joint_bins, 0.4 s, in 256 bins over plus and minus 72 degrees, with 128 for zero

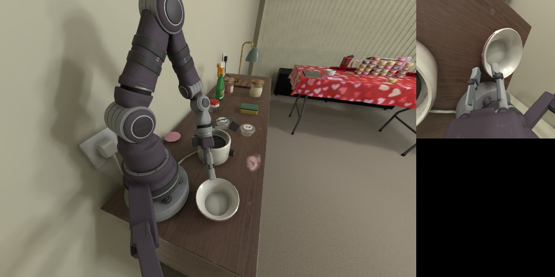R joints -29 29 -4 141 26 26 -154, 145 -41 67, -8 -51 -86, -12 -85 51, 22. Camera 36 -263 396, 32 70 -64, 91 -42 0

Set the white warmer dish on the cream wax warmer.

129 131 127 128 127 124 128 61
